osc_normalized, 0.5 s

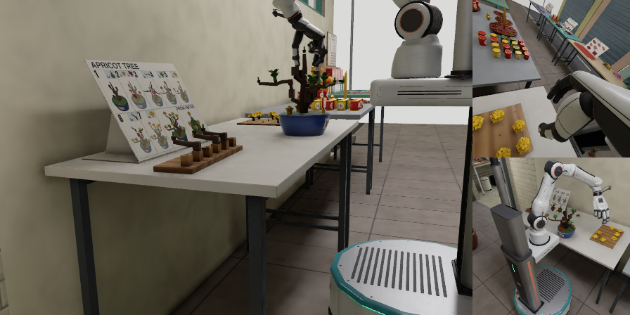R 498 -321 1012, 8 -11 -99, -73 -68 1, 68, tips 22 22 177, 33 111 178, 9 111 178, -14 57 94, -30 55 84. Base. Camera 70 1471 945, 39 -90 -19, -92 -39 -2

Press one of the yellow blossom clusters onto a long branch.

[0.132, -0.085, -0.611, 0.057, 0.039, -0.104, -0.03, 0.000, 0.000, 0.000, 0.000, 0.000, 0.000, 0.000, 0.000, 0.000, 0.000, 0.000, 0.000, 0.000, 0.000, 0.000, 0.000, 0.000, 0.000]
